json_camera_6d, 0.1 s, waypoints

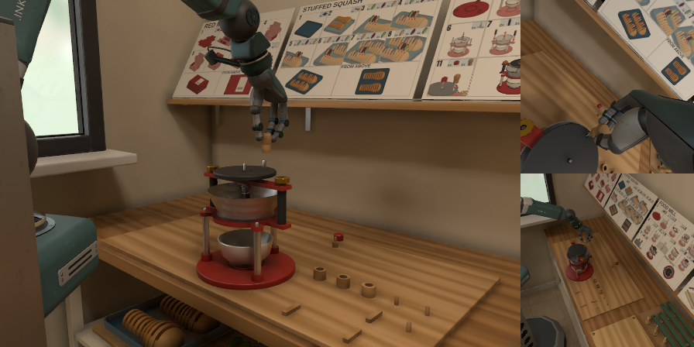R 12 -81 924, -9 99 9, 70 0 71, 16, tips 16 30 124, 24 62 125, 6 62 125. Base. Camera 382, 0 -98 -18
{"arm": {"position": [0.012, -0.081, 0.924], "rotation": [-0.707, -0.125, 0.696, 0.702, -0.001, 0.713], "gripper": 0.016, "thumb": [0.016, 0.030, 0.124], "index": [0.024, 0.062, 0.125], "middle": [0.006, 0.062, 0.125]}, "base": [0.000, 0.000, 0.000]}

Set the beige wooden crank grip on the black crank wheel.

{"arm": {"position": [0.010, -0.077, 0.925], "rotation": [-0.705, -0.127, 0.698, 0.703, 0.006, 0.711], "gripper": 0.002, "thumb": [0.016, 0.043, 0.120], "index": [0.023, 0.054, 0.123], "middle": [0.006, 0.056, 0.123]}, "base": [0.000, 0.000, -0.001]}
